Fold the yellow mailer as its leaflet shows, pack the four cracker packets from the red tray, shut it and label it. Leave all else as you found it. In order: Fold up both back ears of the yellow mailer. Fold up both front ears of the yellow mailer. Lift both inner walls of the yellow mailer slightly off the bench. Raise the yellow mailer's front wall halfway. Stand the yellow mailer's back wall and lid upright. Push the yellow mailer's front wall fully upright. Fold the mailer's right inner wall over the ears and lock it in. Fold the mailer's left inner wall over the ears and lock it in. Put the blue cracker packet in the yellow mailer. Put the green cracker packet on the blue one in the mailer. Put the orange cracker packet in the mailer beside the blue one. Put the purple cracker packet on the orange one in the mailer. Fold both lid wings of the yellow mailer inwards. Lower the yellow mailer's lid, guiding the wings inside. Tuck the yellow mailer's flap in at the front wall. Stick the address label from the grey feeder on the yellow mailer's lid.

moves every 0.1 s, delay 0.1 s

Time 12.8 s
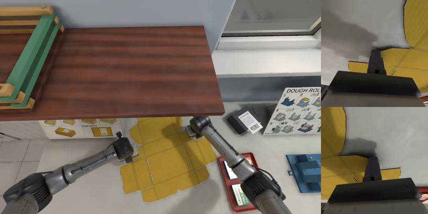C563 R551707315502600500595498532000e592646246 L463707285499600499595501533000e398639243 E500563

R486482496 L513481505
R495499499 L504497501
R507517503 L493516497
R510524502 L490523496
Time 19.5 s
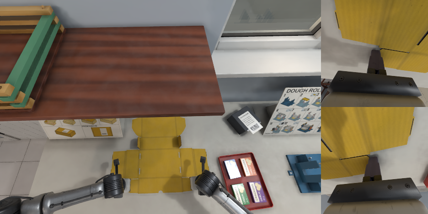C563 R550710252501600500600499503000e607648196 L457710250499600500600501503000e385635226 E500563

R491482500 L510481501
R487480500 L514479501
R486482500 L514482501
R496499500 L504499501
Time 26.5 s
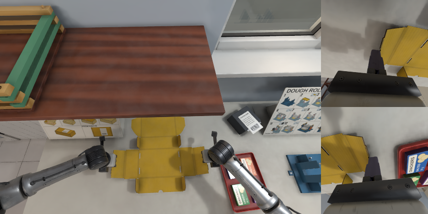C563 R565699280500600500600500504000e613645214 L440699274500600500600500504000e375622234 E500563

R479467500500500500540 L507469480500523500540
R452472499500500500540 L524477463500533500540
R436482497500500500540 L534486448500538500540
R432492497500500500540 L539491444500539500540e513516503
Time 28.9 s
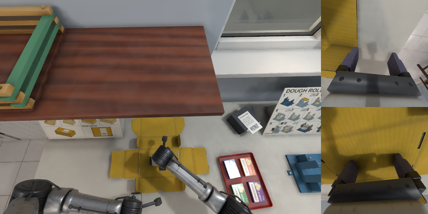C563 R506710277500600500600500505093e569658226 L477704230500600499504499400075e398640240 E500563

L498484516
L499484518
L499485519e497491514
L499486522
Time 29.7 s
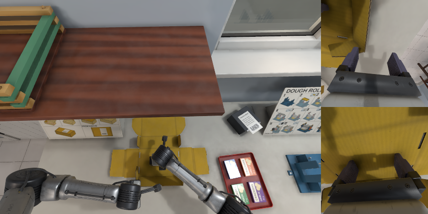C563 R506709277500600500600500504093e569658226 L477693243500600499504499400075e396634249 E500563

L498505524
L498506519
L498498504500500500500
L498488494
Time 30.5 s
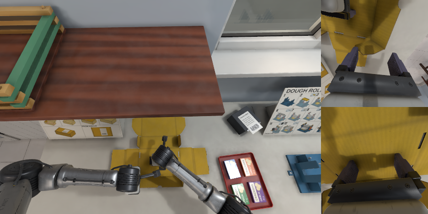C563 R506709277500600500600500504093e569658226 L476687257500600500504500400076e395629255 E500563

L497498556e504484522
L497500560e506484523
L497502564
L497504562
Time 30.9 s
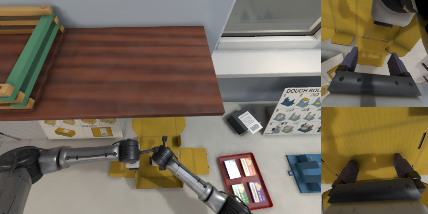C563 R506709277500600500600500504093e569658226 L475685281500600500505500400076e397622264 E500563

L497510548
L498518531
L498531515
L499539505
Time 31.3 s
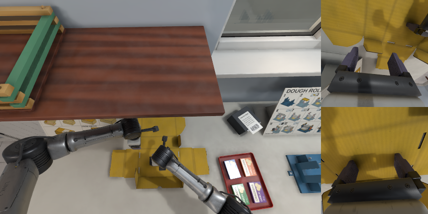C563 R506709277500600500600500504093e569658226 L474690303500600500505500400076e403620270 E500563

L499527499
L499510498
hold
hold
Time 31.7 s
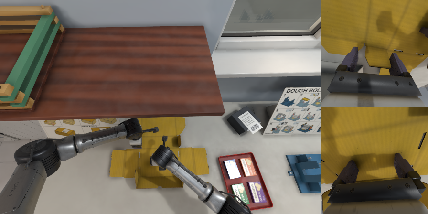C563 R506709277500600500600500504093e569658226 L474700305500600500504500400076e406624269 E500563

hold
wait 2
L499500498
hold
hold
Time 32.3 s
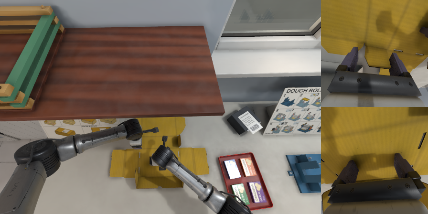C563 R506709277500600500600500504093e569658226 L474700304500600500504500400076e406624269 E500563

L499500500
hold
L500504498
L501511494500501500500
L501511491500502500500
L500504491
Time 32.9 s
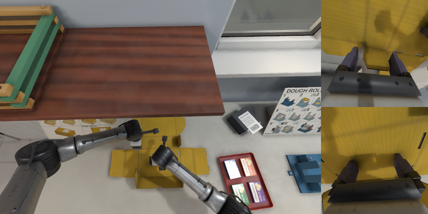C563 R506709277500600500600500504093e569658226 L474703303500600500504500400076e407625268 E500563

L499495491
L499489489
L499486486499500500500
L500486483
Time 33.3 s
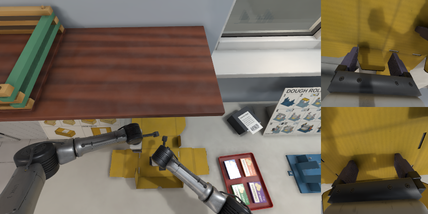C563 R506709277500600500600500504093e569658226 L474701300500600501503501400078e405625267 E500563

L499487480498502500500
L498490477498506500500e490494499
L496493474498511500500
L495495472498515500500
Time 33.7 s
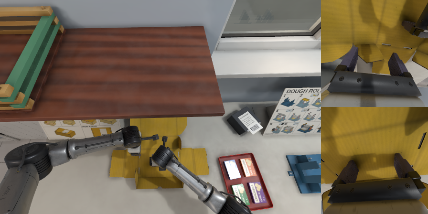C563 R506709277500600500600500504093e569658225 L474694294500600502499502400079e401623266 E500563

L493499470498518501500
L493503471497519501500
L494507473497519501500
L495511475497517501500
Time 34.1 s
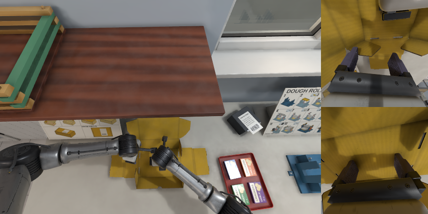C563 R506709277500600500600500504093e569658226 L472691285500600502474502403077e396620265 E500563

L495512480497513501500
L496512487
L498510492
hold
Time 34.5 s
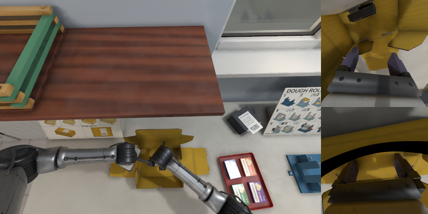C563 R506709277500600500600500504093e569658226 L471693277501600502457502410076e394620263 E500563

hold
hold
R500487498500500500460
R500464495500501500460
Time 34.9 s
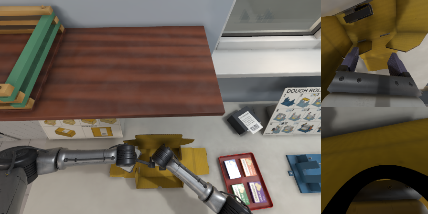C563 R506709277500600500600500504093e569658226 L471694276501600502457502410075e394621263 E500563

R499456487500501500460
R498465475500501500460 L498506500498500501500
R494476458500501500460 L498506500
R491485444500500500460
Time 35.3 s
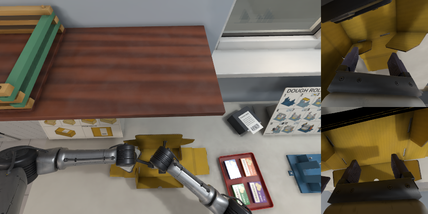C563 R505694271500600500600500503074e570658223 L471694276501600502457502410076e394621263 E500563

R484494438500500500460e499502465
R479500440500500500460
R480504455500500500460
R486510472499500500462
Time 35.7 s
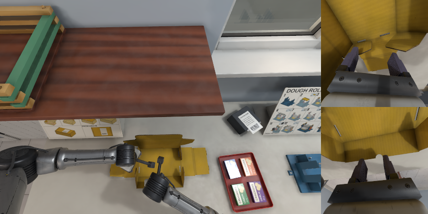C563 R499690246500600500600500503038e569660208 L471694276501600502457502410076e394621263 E500563

R494522492
R498530504
R501522506
R501508503
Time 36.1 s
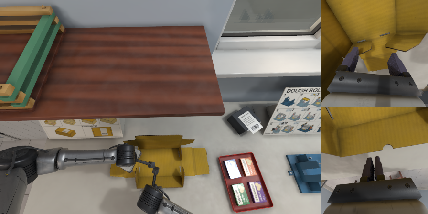C563 R495699240500600500600500502002e568660204 L471694276501600502456502410076e394621263 E500563

L499506500
hold
R500500501
R500499507
R499498513
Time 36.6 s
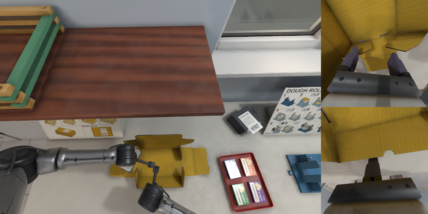C563 R495701241500600500600500503000e568660204 L471694276501600502457502410076e394621263 E500563

R499495516
R500493517
R500492519
R500494520e497500517
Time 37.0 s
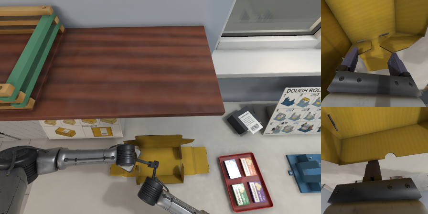C563 R495699247500600500600500503000e566660208 L470694277501600502457502410076e394621263 E500563

R500496520
R500498519 L499505499497499501500
R500499512 L501504498492494501500
L503502497487489501500
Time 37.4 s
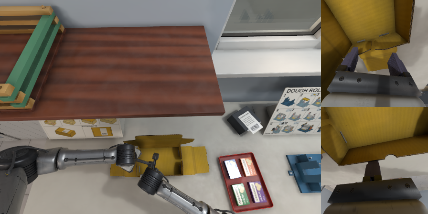C563 R495697255500600499600500503000e565660214 L471694277501600502457502410077e394621263 E500563

L505503497490485502500
L505505497495484502500
L504506497497483502500
L504506497497483503500
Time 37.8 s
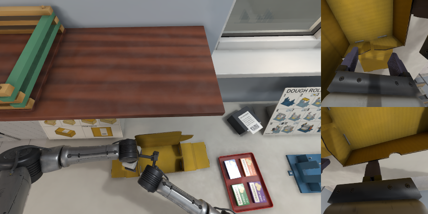C563 R495696256500600500600500503000e564660215 L473693276501600492476493403076e396622263 E500563

L504506497497483503500
L505506496498485502500
L502507496500490501500
L500508496502496500500
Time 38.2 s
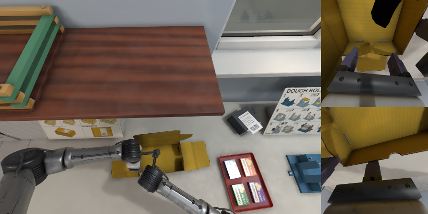C563 R495696256500600500600500503000e564660215 L476693276501600493499493400077e398625262 E500563

L499508496504499500500
L499508496504500501500
hold
L500509495
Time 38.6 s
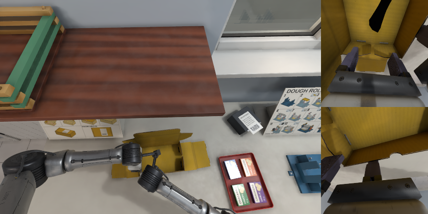C563 R494696256500600500600500503000e565660215 L476693276501600500503500400076e398627261 E500563

L499509495
hold
hold
hold
hold
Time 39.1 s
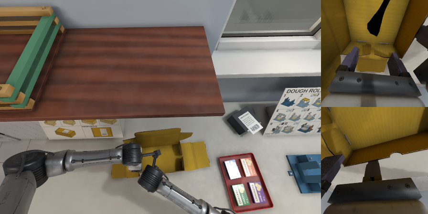C563 R494696256500600500600500503000e564660215 L476693276501600499503499400076e399627261 E500563

R500501497
hold
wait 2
R503498489
R509496481
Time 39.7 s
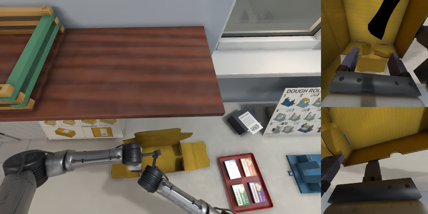C563 R494697256500600500600500503000e565660214 L476693276501600499503499400076e398627261 E500563

R534493481
R561491487
R573493495e566488486
R572497502e565483492
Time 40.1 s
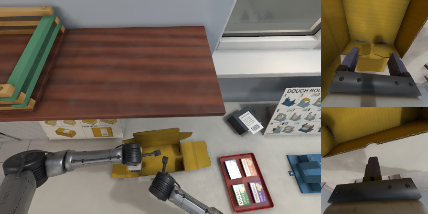C563 R509694250500600500600500502000e578659207 L476693276500600499503499400076e399627261 E500563

R569499508
R568500510
R565500513
R561501518
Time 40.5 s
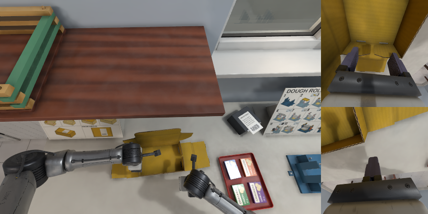C563 R539692253500600500600500503000e605650204 L476693276501600499503499400076e398627261 E500563

R557507533
R554513547
R542518546
R528523535
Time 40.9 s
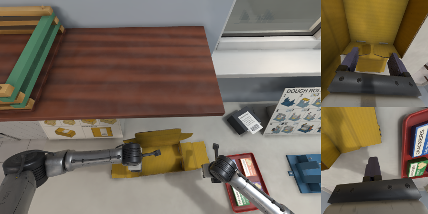C563 R565695267500600500600500503000e621640208 L476693276501600499503499400076e398627261 E500563

R511529518
R500532504
R496522497
R498508497
